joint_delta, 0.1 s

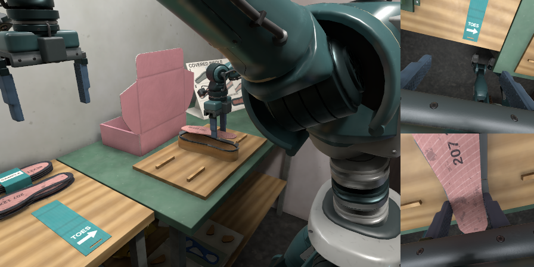R joints 76 48 -90 107 -99 85 -119, 417 -197 106, -7 0 -100, -2 -100 0, 49. L joints -31 131 33 96 124 -81 26, 449 337 339, 0 0 -100, 0 -100 0, 110. Torso joints 453. Base. Camera -17 563 483, 51 -76 -40, -83 -56 1

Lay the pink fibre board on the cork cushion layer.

R493500496496493493498495 B500500500
